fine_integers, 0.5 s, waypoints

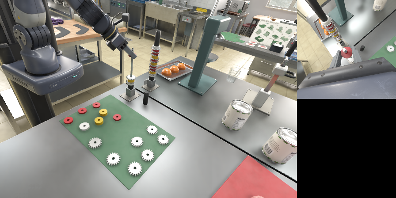R 492 160 229, 44 56 -70, 79 -61 0, 34. Base. Camera 859 -420 512, -32 73 -61, 87 48 11
49176,15972,22939,-23575,-11571,-9822,3396,0,0,0

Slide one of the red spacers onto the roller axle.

49351,16069,13539,-23604,-11571,-9807,3041,-11,-1,-1
